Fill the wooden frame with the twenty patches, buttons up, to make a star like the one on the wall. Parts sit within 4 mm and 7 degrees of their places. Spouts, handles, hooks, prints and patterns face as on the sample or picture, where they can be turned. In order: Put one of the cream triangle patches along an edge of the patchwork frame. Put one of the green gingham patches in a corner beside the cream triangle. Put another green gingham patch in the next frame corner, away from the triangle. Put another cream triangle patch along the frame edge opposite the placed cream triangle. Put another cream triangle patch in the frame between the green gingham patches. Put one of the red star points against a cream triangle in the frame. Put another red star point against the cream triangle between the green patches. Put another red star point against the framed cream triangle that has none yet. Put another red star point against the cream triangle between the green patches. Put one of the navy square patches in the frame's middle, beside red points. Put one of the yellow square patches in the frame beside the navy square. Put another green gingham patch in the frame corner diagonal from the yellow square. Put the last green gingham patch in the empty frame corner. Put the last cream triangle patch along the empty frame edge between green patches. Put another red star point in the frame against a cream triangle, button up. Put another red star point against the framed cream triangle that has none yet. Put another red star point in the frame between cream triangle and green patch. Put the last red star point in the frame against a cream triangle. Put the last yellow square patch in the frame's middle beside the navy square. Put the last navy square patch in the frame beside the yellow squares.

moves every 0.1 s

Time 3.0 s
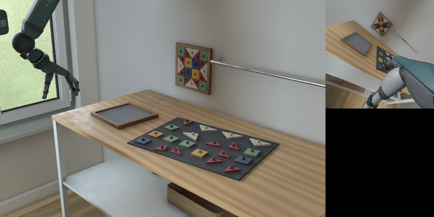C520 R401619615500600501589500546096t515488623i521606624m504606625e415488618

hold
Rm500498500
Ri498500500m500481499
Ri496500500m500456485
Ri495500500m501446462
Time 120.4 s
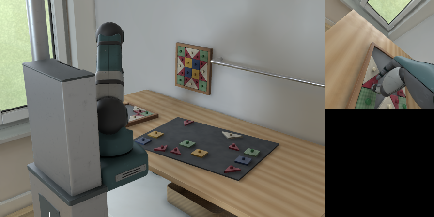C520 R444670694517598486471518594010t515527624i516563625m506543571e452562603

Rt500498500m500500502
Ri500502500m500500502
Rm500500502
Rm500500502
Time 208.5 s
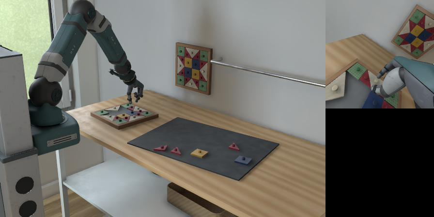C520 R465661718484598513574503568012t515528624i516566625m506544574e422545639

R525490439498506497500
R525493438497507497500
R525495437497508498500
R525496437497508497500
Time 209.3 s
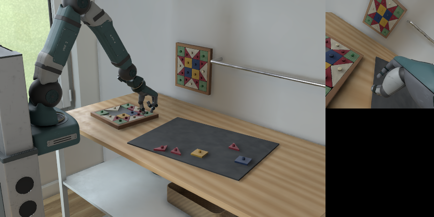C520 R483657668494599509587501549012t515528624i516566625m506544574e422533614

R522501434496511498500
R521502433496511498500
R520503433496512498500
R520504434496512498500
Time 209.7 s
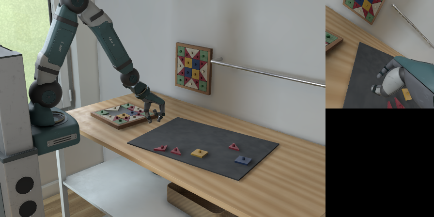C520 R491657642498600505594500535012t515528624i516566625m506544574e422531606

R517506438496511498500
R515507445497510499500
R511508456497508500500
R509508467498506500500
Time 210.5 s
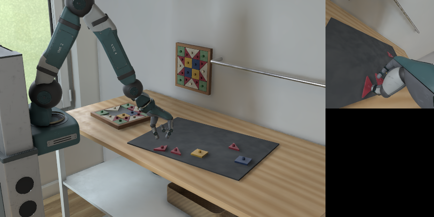C520 R498663614500600500599500517012t515528624i516566625m506544574e428533599

hold
hold
hold
R500508499
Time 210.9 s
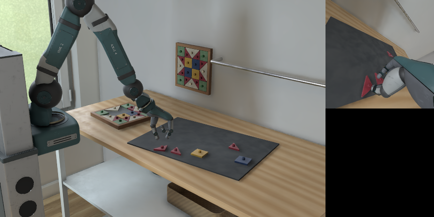C520 R498663614500600500599500517012t515528624i516566625m506544574e428533598

R500516499500501500500
R500520499
R500518499t500504500i500496500
R500513499
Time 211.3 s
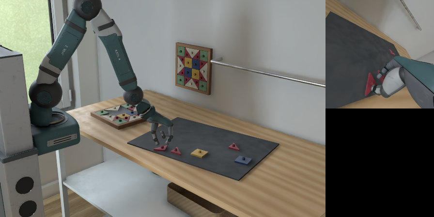C520 R498670614500600500599500516011t515528624i516566625m506544574e435536599

R500509500i500496500
R500505500t500503500i500496500
Rt500503500i500496500
Ri500496500
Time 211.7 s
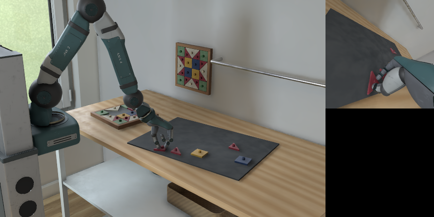C520 R498672613500600500599500516004t515533624i516561625m506544574e438538600

Rt500503500i500501500
Rt500499500i500499500
Rt500502499i500496499m500500499
Rm500500497
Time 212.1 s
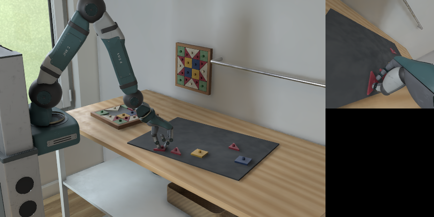C520 R498672613500600500599500516003t515533624i516559625m506544574e438538600

hold
R500499500m500500497
R500493501500500500500m500500497
R499485504500499500500t500502500i500498499
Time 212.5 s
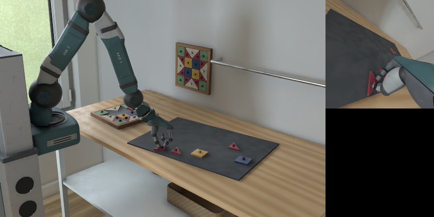C520 R498671614500600500599500516002t515534624i516557625m506544570e437537600

R496479517500495500500
R493478534500491500500
R489481551500487500500
R485485561501484500500t500503499
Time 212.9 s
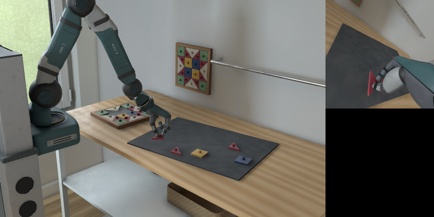C520 R495663626500600500596500528002t515534624i516557625m506544569e428533602

R481489567501483501500
R480491569501483501500
R478494569501483500500
R476496569501483500500
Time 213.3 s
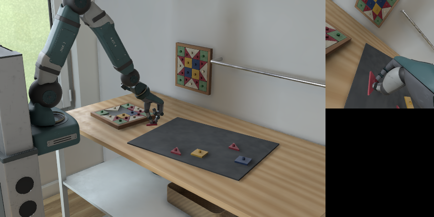C520 R488659652500600500587500550001t515535624i516557625m506544569e423532610

R473497569501484501500
R472498569501485501500
R470499567501485501500
R469500567501485500500
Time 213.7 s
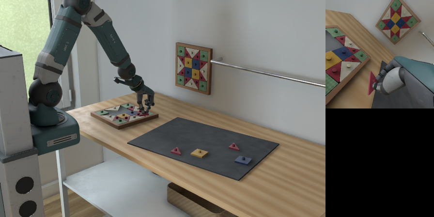C520 R478658679499600500573501568001t515535624i516557625m506544569e422535620

R466502566501486500500
R465503565502487501500
R463504563501487501500
R463505561501487501500
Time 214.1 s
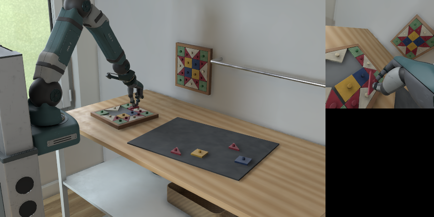C520 R465659704498600501559501581001t515535624i516557625m506544569e420539631

R463507556501489501500
R467508549501491501500
R473509537501493500500
R480509527501495500500
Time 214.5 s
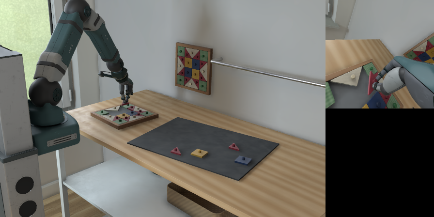C520 R453662724497600500547501588001t515535624i516557625m506544569e417545642

R487509517501497500500
R492508509501498500500
R496505504
hold
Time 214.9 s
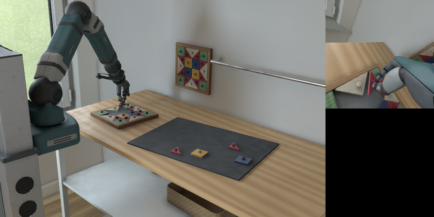C520 R449665729497600501544500590001t515535624i516557625m506544569e417548646

hold
hold
hold
R501505499501504503500
R503510498501507505500
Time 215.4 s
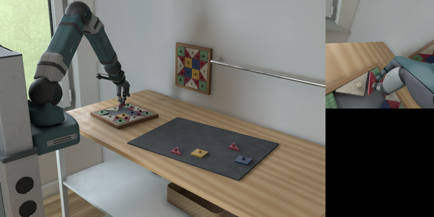C520 R449666729495600502547501588001t515535624i516557625m506544569e417548646

R503512498501506504500
R501510499501503502500
R499506501
R499504503
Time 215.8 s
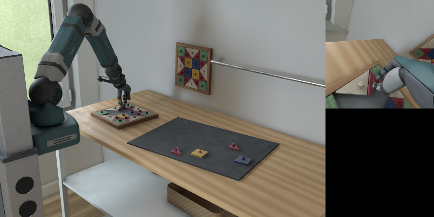C520 R449670729492600503551501586001t515535624i516557625m506544569e418550648

R499502504
R499501504500499500500i500499500
R499500502t500501500
Rt500499500i500501500
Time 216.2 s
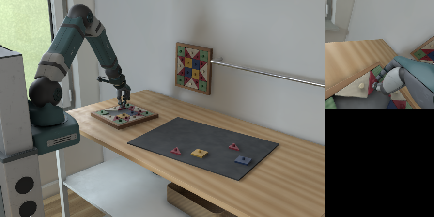C520 R449670730492600503550501586001t515534624i516558625m506544569e418551649

R500500500t500496500i500503500
Rt500495500i500505500
Ri499505500m500500501
Rt500497500i499505500m500500502
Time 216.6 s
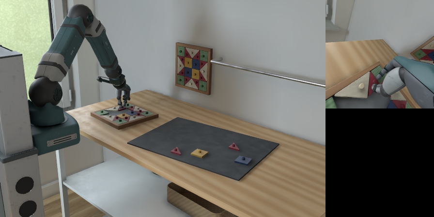C520 R449670730492600503550501586009t515530624i516563625m506544569e418551649

Rm500499503
Rt500498500m500499503
Rm500500502
Rt500499501i500501501m500500502
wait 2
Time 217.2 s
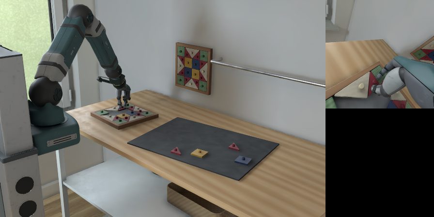C520 R449670730492600503550501586012t515527625i515566626m506543574e418551649

R501492499
R504484496500501500500
R516480485500504500500
R529481472499507500500
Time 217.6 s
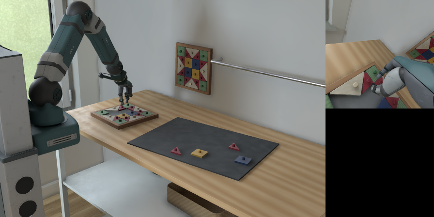C520 R453664726492600504553501584012t515527625i515566626m506543574e418548645

R542485461499510500500
R550488454499512499500
R554491451500513499500
R555493450499513499500
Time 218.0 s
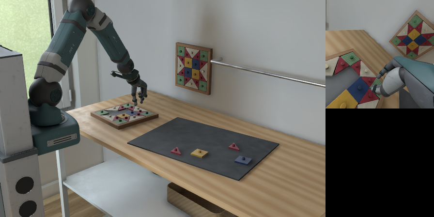C520 R473659708494600504567501574012t515527625i515566626m506543574e423542635

R555495450499513499500
R555496450499513499500
R556497448499513499500
R556497448499513499500
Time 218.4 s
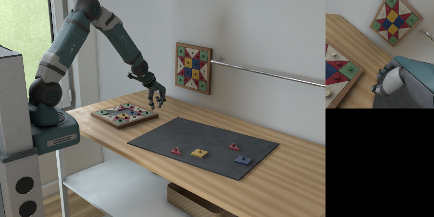C520 R494658688496600504580501560012t515527625i515566626m506543574e430541626

R556498449499513499500
R556499448499513499500
R556500448499512499500
R555500448499512499500
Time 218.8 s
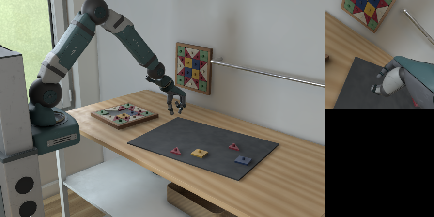C520 R516657667497600503590501544012t515527625i515566626m506543574e438542619

R555500448499511499500
R555501448498511499500
R556502448499511499500
R555503448499511499500
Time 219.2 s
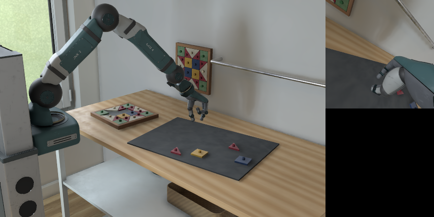C520 R538658647498600502596501529012t515527625i515566626m506543574e447547613

R555503448499510499500
R554504449499509499500
R550506452499508499500
R546507456499507499500
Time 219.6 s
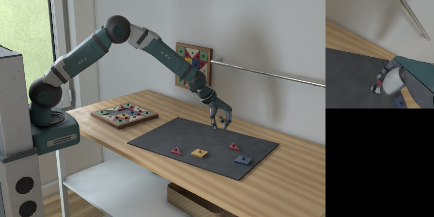C520 R559659627499600501599501517012t515527625i515566626m506543574e458557606

R536506466499505499500
R525506476499503499500
R515507484500502499500
R510507490500502499500
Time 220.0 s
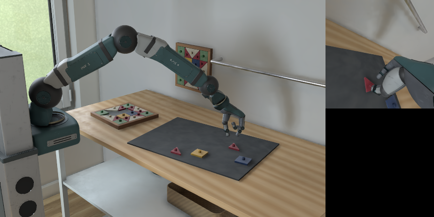C520 R569662618499600500599501512012t515527625i515566626m506543574e465565602

R505504495
R502501498
hold
hold
hold
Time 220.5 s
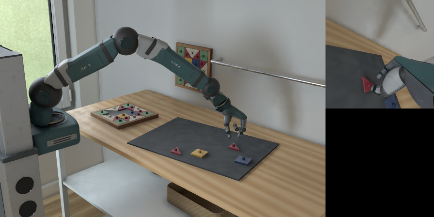C520 R570663617500600500599500511012t515527625i515566626m506543574e466566601

R500508500
R500516499
R500520499
R499518499t500506500i500493500
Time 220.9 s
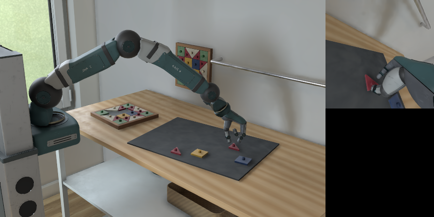C520 R570669617500600500599500511012t515528625i515566626m506543574e467569601

R499513500
R499510500t500506500i500492500
Rt500505500i501492500
Rt500505500i501492500
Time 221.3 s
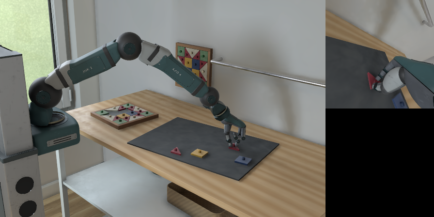C520 R570672617500600500599500511001t515534625i516558627m506543574e469571601

Ri500497499
R500502500t501505498i502492497m500500499
R500502500m500500497
Ri501491498
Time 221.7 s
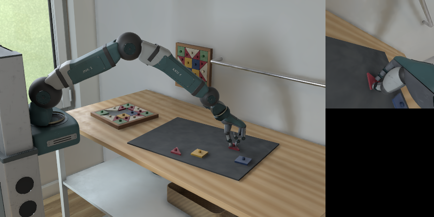C520 R570672617500600500599500511001t515534625i516557626m506543572e469571601

Ri501492498m500500497
Rm500500497
R499501500
R499494500
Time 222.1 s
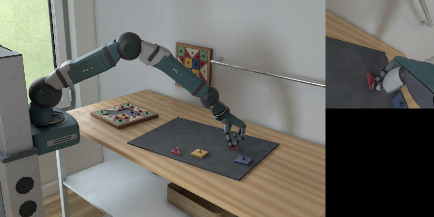C520 R570672617500600500599500511000t515534624i516555626m507543569e469571601

R496487503
R485480511500497500500t500505499i500496499
R472479521499495500500
R459480531499492500500
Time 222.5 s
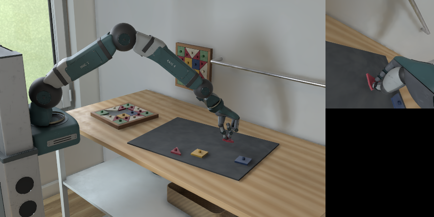C520 R562664623500600499599500516000t515536624i516554626m507543568e464563603

R450485538498490500500
R446488541498489500500
R445491542498488501500
R445493542498487501500
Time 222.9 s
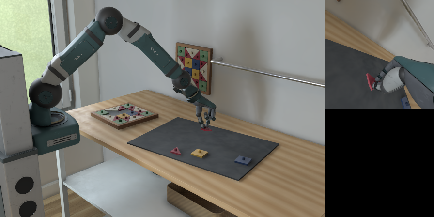C520 R540659639501600497595500532000t515536624i516554626m507543568e451550608

R444494543498487500500
R444495543498486500500
R443496544498485500500
R444497544498485500500
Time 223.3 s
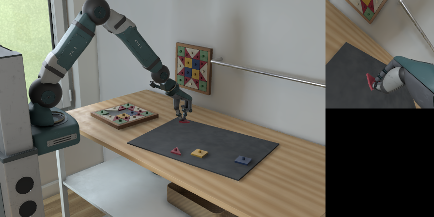C520 R518657655503600494586500551000t515536624i516554626m507543568e439542613

R443498545498484500500
R443498545498483500500
R443499544498483500500
R442499545498483500500
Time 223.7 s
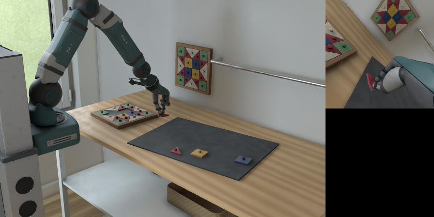C520 R495657672505600492572501570000t515536624i516554626m507543568e429537618

R442500545499482500500
R442501545499482500500
R442501544499482499500
R441502544499481499500
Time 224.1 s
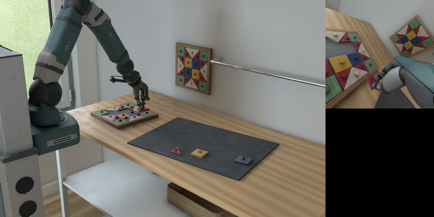C520 R473657689509599492551502586000t515536624i516554626m507543568e421536623

R441503545499481499500
R440505545499481499500
R442505543499482499500
R445506540499484500500
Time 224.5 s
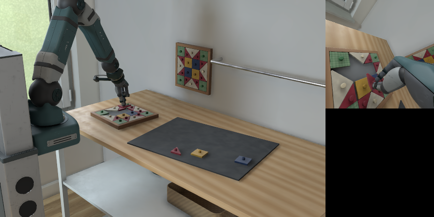C520 R450659706513599493527503596000t515536624i516554626m507543568e414537630

R451507536499486500500
R462508528500489500500
R472508520500492500500
R482508513501495500500
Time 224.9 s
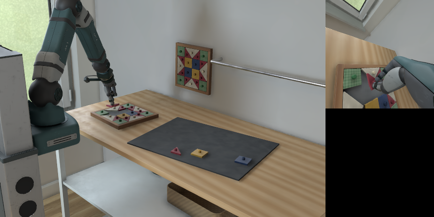C520 R437662716515599494513504599000t515536624i516554626m507543568e410540637

R488508508
R494505504
R497501502
hold
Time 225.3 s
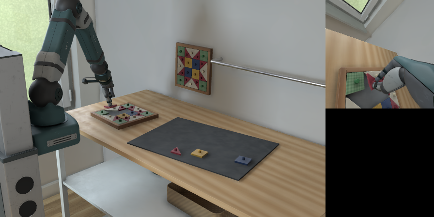C520 R435664718514599495512504599000t515536624i516554626m507543568e410541640

hold
hold
R501504500501503502500
R502507501502505503500
R502510501502506504500
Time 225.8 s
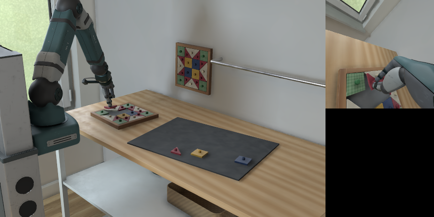C520 R435665718512599496516503599000t515536624i516554626m507543568e410542641

R502509500502506503500t502504499
R502508500502504502500
R501507500
R498505501500500500500
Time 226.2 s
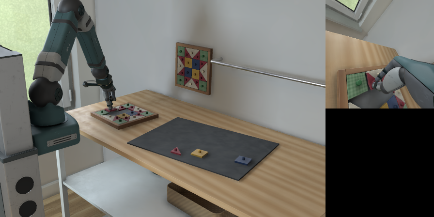C520 R435669718509600497521501598000t516536624i516554626m507543568e411544643

R496502502
R496501502500499500500
R497501502
R498502501
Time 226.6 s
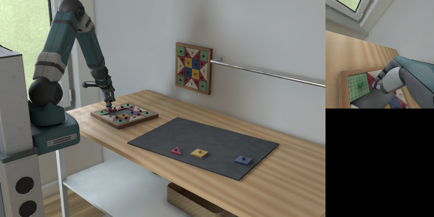C520 R434669719509600497520501598000t516536624i516554626m507543568e411544644

R499502501t500503499i500497499
Rt500501500i500499500
Rt500499500i500501500
Rt500497500i499503500
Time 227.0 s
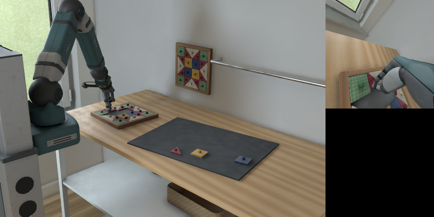C520 R434670719509600497520501598000t516535625i516554626m507543568e411545644

Rt500495500i499508501
Rt500489499i498517499m500500503
Rt500492500i499514499m500500504
Rt500498500i500509498m500500502
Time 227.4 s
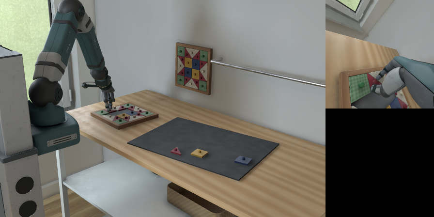C520 R433670719509600497520501598013t516525624i515564626m507543571e411545644

Ri500502499m500500502
Rm500500502
Ri500499500
hold
Rm500500501
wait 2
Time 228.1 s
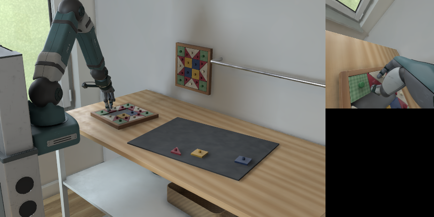C520 R434670719509600497520501598012t516527624i515567625m507543574e411545644

R500492499
R503484497500501501500
R512480488499509504500
R523482480497518509500
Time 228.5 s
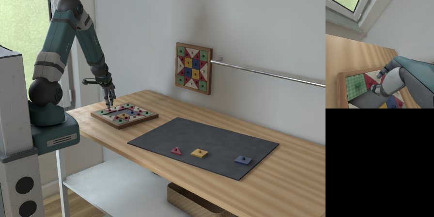C520 R435665717506600497525502597012t516527624i515567625m507543574e411542640

R531487473496526514500
R534490469496532516500
R535493466495536518500
R536494466495537518500
